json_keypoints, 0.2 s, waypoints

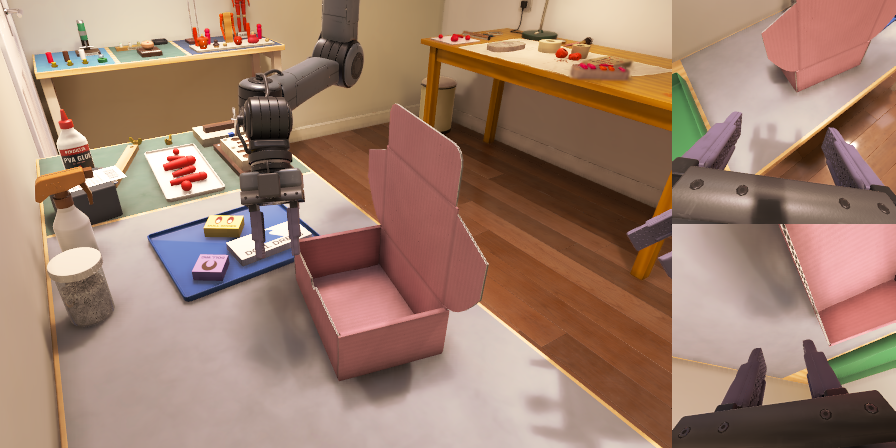R 469 -293 156, 55 17 -82, -18 98 8, 44. L 507 221 231, 11 -80 -59, -96 7 -27, 94. Base. Camera 1064 -110 580, -84 -13 -52, -15 99 0
{"right": {"points": [402.5, -313.7, 253.9, 474.5, -324.9, 153.2, 462.8, -261.7, 158.5]}, "left": {"points": [494.3, 316.9, 302.3, 452.3, 224.8, 216.2, 561.9, 216.9, 246.7]}, "base": [0.0, 0.0, 0.000]}

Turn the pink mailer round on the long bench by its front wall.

{"right": {"points": [386.2, -286.7, 239.4, 458.9, -288.4, 138.7, 433.1, -229.3, 139.7]}, "left": {"points": [494.3, 316.8, 302.3, 452.4, 224.7, 216.2, 561.9, 216.9, 246.7]}}
